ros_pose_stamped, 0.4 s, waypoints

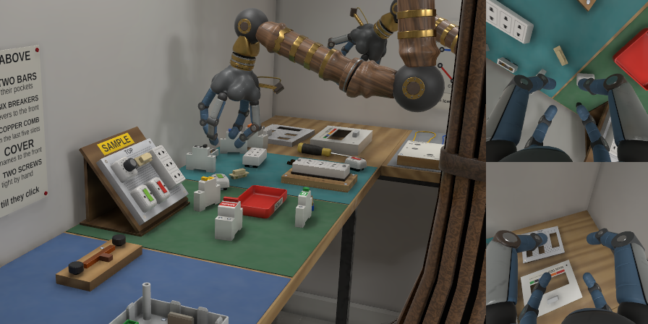R 526 -234 231, 72 1 -69, -48 -71 -51, 109, tips 0 -64 179, 64 0 179, 0 65 179, -64 0 179. L 442 387 126, 22 8 -97, -95 -23 -23, 67, tips 0 43 178, 43 0 179, 0 -44 179, -43 0 179. Camera -685 1543 526, 65 -71 -28, -73 -68 3
right_pose: {position: {x: 0.5258, y: -0.2344, z: 0.2313}, orientation: {x: -0.853, y: 0.346, z: -0.361, w: 0.152}}
right_gripper: {position: 0.1090}
right_thumb: {thumb_x: 0.0000, thumb_y: -0.0640, thumb_z: 0.1788}
right_index: {index_x: 0.0642, index_y: 0.0000, index_z: 0.1788}
right_middle: {middle_x: 0.0000, middle_y: 0.0647, middle_z: 0.1788}
right_ring: {ring_x: -0.0642, ring_y: 0.0000, ring_z: 0.1788}
left_pose: {position: {x: 0.4425, y: 0.3867, z: 0.1257}, orientation: {x: -0.781, y: 0.613, z: -0.061, w: 0.100}}
left_gripper: {position: 0.0670}
left_thumb: {thumb_x: 0.0000, thumb_y: 0.0431, thumb_z: 0.1784}
left_index: {index_x: 0.0431, index_y: 0.0004, index_z: 0.1790}
left_middle: {middle_x: 0.0004, middle_y: -0.0435, middle_z: 0.1786}
left_ring: {ring_x: -0.0433, ring_y: -0.0001, ring_z: 0.1791}

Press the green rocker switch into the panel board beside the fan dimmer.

right_pose: {position: {x: 0.5258, y: -0.2340, z: 0.2313}, orientation: {x: -0.852, y: 0.346, z: -0.361, w: 0.152}}
right_gripper: {position: 0.1093}
right_thumb: {thumb_x: 0.0000, thumb_y: -0.0646, thumb_z: 0.1790}
right_index: {index_x: 0.0648, index_y: 0.0000, index_z: 0.1794}
right_middle: {middle_x: 0.0000, middle_y: 0.0648, middle_z: 0.1794}
right_ring: {ring_x: -0.0648, ring_y: 0.0000, ring_z: 0.1794}
left_pose: {position: {x: 0.4205, y: 0.4241, z: 0.0724}, orientation: {x: -0.788, y: 0.616, z: 0.001, w: 0.004}}
left_index: {index_x: 0.0432, index_y: 0.0004, index_z: 0.1789}
left_middle: {middle_x: 0.0004, middle_y: -0.0436, middle_z: 0.1785}
left_ring: {ring_x: -0.0432, ring_y: -0.0001, ring_z: 0.1790}
